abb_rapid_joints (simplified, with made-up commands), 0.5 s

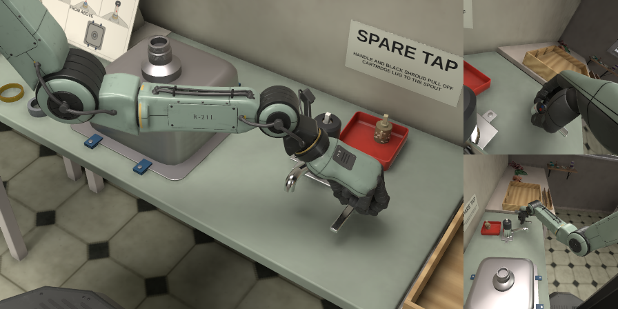R joints 55 20 69 -11 -46 29, 460 -553 56, 18 -7 -98, 22 -97 11, 22, tips 20 33 148, 32 74 150, 7 74 149, -14 50 69. Torso joints 743. Camera -339 -881 974, 57 45 -69, 61 -79 -1
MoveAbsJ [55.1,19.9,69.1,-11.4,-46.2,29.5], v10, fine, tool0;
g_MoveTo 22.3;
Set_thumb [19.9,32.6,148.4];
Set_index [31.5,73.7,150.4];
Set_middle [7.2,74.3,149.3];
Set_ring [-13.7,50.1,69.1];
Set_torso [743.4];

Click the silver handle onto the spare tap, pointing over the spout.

MoveAbsJ [45.5,20.2,86.7,-17.3,-71.4,32.1], v300, fine, tool0;
g_MoveTo 7.2;
Set_thumb [23.4,69.2,134.9];
Set_index [27.7,53.1,141.9];
Set_middle [7.2,57.8,141.8];
Set_ring [-13.7,51.5,67.2];
